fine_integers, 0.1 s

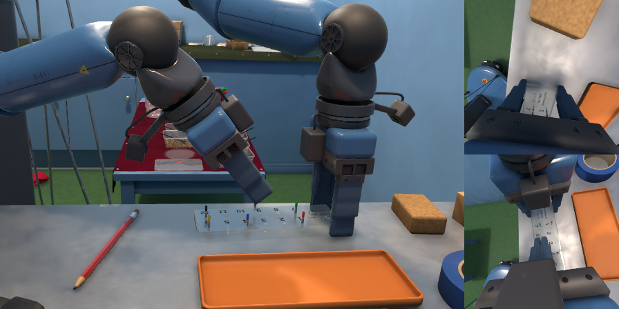R 578 -42 50, 44 42 -79, 69 -72 0, 2. L 655 19 15, 0 0 -100, 69 -72 0, 60. Camera 835 -508 276, -51 80 -32, 83 55 4
57799,-4164,5036,-25642,-10285,-8795,188,65538,1881,1524,29160,11656,-36,5978

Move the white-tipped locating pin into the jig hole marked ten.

57006,-4977,5007,-25623,-10273,-8783,0,65500,1895,1191,29136,11692,-46,4976
